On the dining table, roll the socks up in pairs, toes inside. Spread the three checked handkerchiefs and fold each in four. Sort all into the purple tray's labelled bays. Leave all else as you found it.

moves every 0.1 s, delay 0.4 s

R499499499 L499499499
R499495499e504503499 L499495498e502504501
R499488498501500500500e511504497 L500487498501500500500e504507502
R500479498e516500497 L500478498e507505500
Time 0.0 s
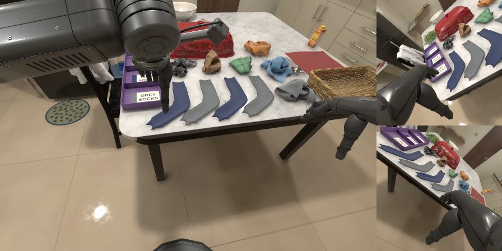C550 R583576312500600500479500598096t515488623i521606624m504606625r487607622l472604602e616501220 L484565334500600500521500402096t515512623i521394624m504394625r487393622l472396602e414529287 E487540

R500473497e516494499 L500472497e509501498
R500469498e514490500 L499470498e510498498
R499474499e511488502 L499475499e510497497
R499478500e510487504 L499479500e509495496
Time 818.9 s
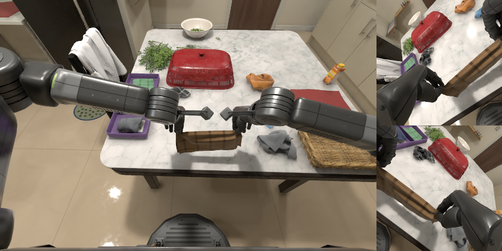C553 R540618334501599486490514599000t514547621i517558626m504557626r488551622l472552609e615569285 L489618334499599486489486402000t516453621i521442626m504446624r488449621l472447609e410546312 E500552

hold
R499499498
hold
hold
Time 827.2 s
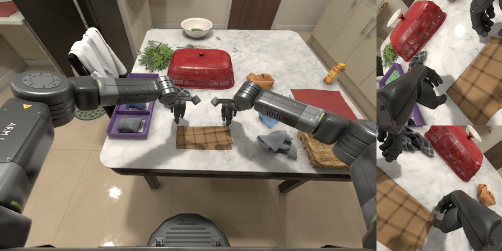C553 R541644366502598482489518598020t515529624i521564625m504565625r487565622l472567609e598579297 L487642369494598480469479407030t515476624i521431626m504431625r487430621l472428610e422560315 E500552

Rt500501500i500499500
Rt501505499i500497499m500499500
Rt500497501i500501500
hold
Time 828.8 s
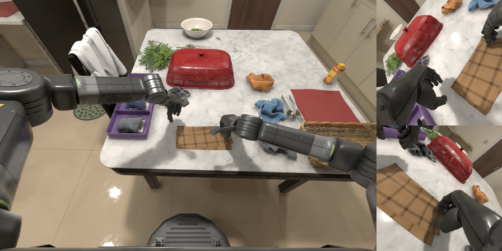C553 R537650353500600504488496599019t515529624i521564625m504564626r487565622l472567609e607586286 L482637368495599487458486411034t515478624i521428626m504428625r487428621l472427610e412557313 E500552

hold
hold
R500499499
hold
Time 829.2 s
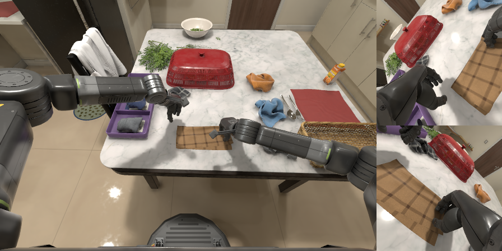C553 R537654353500600504488496599019t515529624i521564625m504564626r487565622l472567609e606588285 L482637368495599487458486411034t515478624i521428626m504428625r487428621l472427610e412557312 E500552

hold
R500500499
hold
R499500499500501500500
R499499498500502500500
R499499498500503500500
R499499498
R498499497501502500500
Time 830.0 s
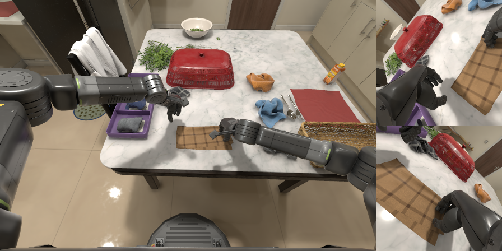C553 R538654352500600503488497599019t515529624i521564625m504564626r487565622l472567609e606588285 L482637368495599487458486411034t515478624i521428626m504428625r487428621l472427610e412557312 E500552

R498499496501503500500
R498500495500503500500
R499500495500502500500
R499500495500502500500
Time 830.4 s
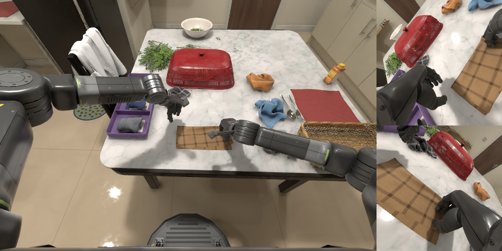C553 R537654352500600503491497600019t515529624i521564625m504564626r487565622l472567609e605589285 L482637368495599487458486411034t515478624i521428626m504428625r487428621l472427610e412557313 E500552

R499500494500503500500
R498500493
R497500493500502500500
R498500493500503499500t501498500
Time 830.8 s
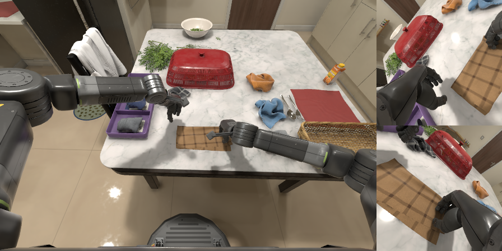C553 R537654350500600504495496600019t515530624i521564625m504564626r487565622l472567609e605590284 L483637368495599487458486411034t515478624i521428626m504428625r487428621l472427610e412557313 E500552

R498500493
R498500495500501500500
Rt500497501
hold
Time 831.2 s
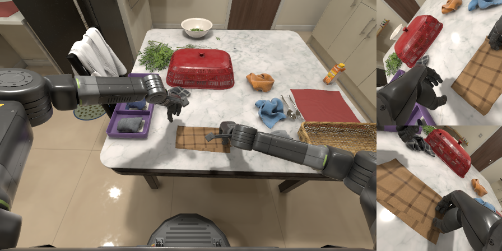C553 R536655348500600504498496600018t515531624i521564625m504564626r487565622l472567609e605591283 L482637368495599487458486411034t515478624i521428626m504428625r487428621l472427610e412557313 E500552

hold
R500495499
R500492498500501500500t501495501i500502500m500502500r500502500l500502500
R501492497501503500500
R502495495501505500500t500499500i500502500m500503500r500502500l500502500
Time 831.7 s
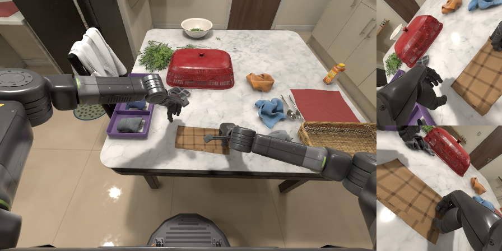C553 R536655347500600504500496600019t515530624i521564625m504564626r487565622l472567609e604592283 L482637368495599487458486411034t515478624i521428626m504428625r487428621l472427610e412557313 E500552

R504497491500506500500t499499499i500503500m500503500r500503500l500503500
R505498488500506500500t499500499i500502500r500502500
R505498486501506500500t500497500i500504500m500503500r500503500l500504500
R505499486501506500500t500498500i500502500
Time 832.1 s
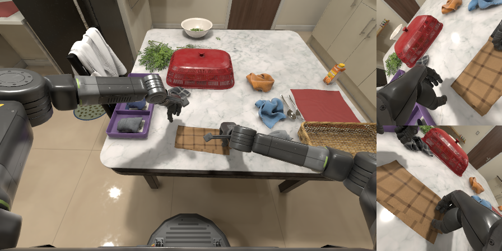C553 R536652346500600504503496600025t516526625i521566625m504566626r487567622l472568609e605591283 L483637368495599487458486411034t515478624i521428626m504428625r487428621l472427610e412557312 E500552

R504499489501506500500t500496500i500504500m500504500r500504500l500504500
R503499493500506500500
R501500496
R500502498
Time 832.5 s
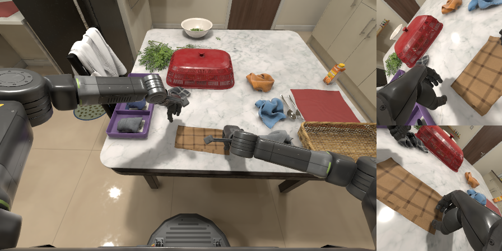C553 R538652341500600505512495599030t515525624i521569625m504569626r487570622l472572609e606592281 L483637368495599487458486411034t515478624i521428626m504428625r487428621l472427610e412557313 E500552

R500505499
R499506499
hold
R499500499
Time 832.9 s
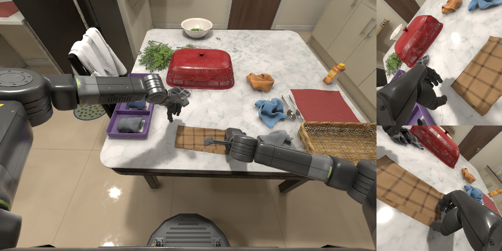C553 R539652339500600505518495598036t515521624i521572625m504572626r487573622l472575609e606594279 L482637368495599487458486411034t515478624i521428626m504428625r487428621l472427610e412557313 E500552

hold
hold
R500500499
hold
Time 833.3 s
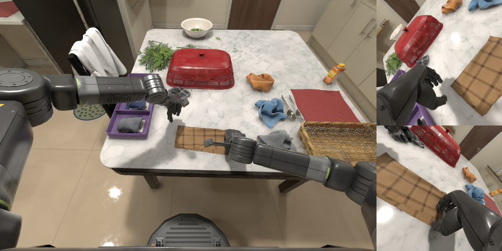C553 R539654339501600505518495598036t515521624i521572625m504573626r487573622l472575609e606595279 L483637368495599487458486411034t515478624i521428626m504428625r487428621l472427610e412557313 E500552

R500500499499501499500
hold
R499500499500500500500t500501500i500499500m500499500r500499500l501499500
R500500498500498500500
Rt501503500r500495500l500495500
R499500498500498500500t501508499i500496499m500498499r500494500l500494500
R499500498500497500500t501515497i500493499m500496499
R499500498501497500500t501520494i500490497m501494498r500497500l500497500
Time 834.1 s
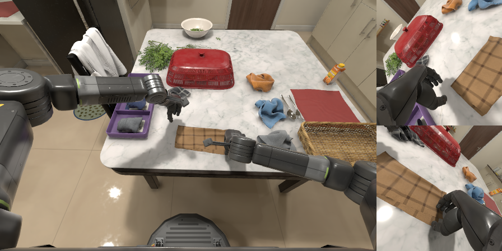C553 R539655339501600504519496598036t515522624i521572625m504572626r487573622l472575609e605595279 L483637368495599487458486411034t515478624i521428626m504428625r487428621l472427610e412557313 E500552

R499499498501497500500t501517495i500490498m501494499r500497500l500497500
R499499497t501508498i500494499m500495499r500497500l500497500
R499500498500498500500t499495502i500501501m500498500r500497500l500497500
R499500498500497500500t498482506i500508503m500503502r500503500l500503500
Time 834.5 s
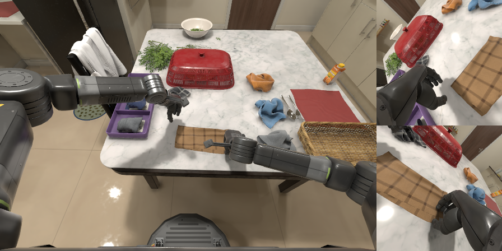C553 R539655338501600503515497599024t516530623i521568625m504570625r487567622l472569609e606594279 L483637368495599487458486411034t515478624i521428626m504428625r487428621l472427610e412557313 E500552

R499499498500497500500t498485505i500506502m500502502r500503500l500502500
R499500498500497500500i500505502r500502500l500502500
R499501497500497500500t500496501i500500501m500499500r500499500l500499500
R499501497500497500500t500496501i500499500
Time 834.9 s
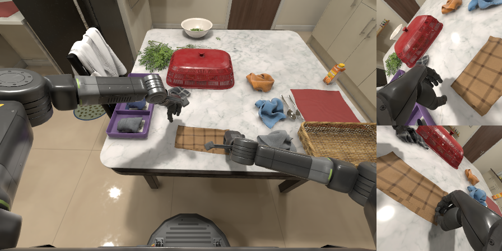C553 R539655338501600504512496599003t517543620i521559623m504563624r487564622l472566609e607594278 L483637368494599487458486411034t515478624i521428626m504428625r487428621l472427610e412557313 E500552

R499501497500497500500t500499501r500496500l500496500
R499501497500497500500t501504500i500497499m500499500r500494500l500494500
R499501497500497500500t501508498i500495499m500498499
Rm500497499
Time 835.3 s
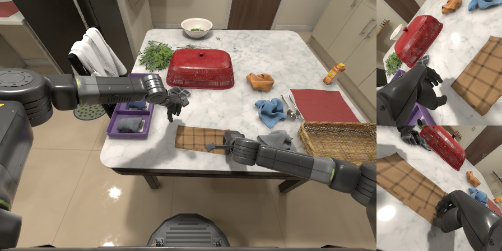C553 R538655337500600505507495600018t515532624i521565626m504565625r487566622l472567609e608593278 L482637368495599487458486411034t515478624i521428626m504428625r487428621l472427610e412557313 E500552

Rt501503499r500498500l500498500
Rt500498500i500501500m500499500
Rt500496501
R500498499t499496502m500501501
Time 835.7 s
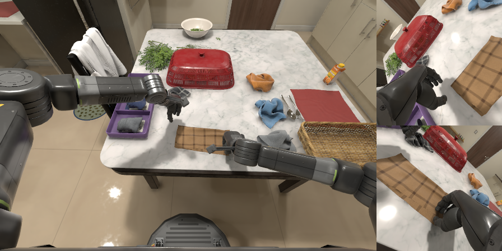C553 R538655337500600505503495600012t515536623i521562625m504564625r487560622l472562609e608593277 L482637368495599487458486411034t515478624i521428626m504428625r487428621l472427610e412557313 E500552

R500495499t500496502i500502501
R500492499
R499492500500501500500t500497500i500502500m500501500r500502500l500502500
R499494501500503500500t500496500i500501500r500504500l500505500
